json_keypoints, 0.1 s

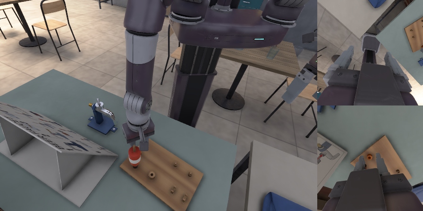R 361 -382 52, 0 0 -100, -30 95 0, 35. L 406 83 309, 0 0 -100, 0 -100 0, 94. Base. Camera 689 -393 583, -70 15 -70, 14 99 7
{"right": {"points": [360.7, -381.7, 172.3, 369.4, -408.0, 52.3, 352.6, -355.2, 52.3]}, "left": {"points": [406.1, 83.2, 429.3, 405.9, 26.3, 309.2, 405.8, 140.3, 309.4]}, "base": [0.0, 0.0, 0.000]}

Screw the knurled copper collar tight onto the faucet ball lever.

{"right": {"points": [363.8, -381.9, 169.1, 367.6, -407.1, 49.1, 360.4, -356.3, 49.2]}, "left": {"points": [406.2, 83.4, 429.3, 405.9, 26.5, 309.2, 405.9, 140.5, 309.3]}, "base": [-0.2, 0.0, 0.000]}
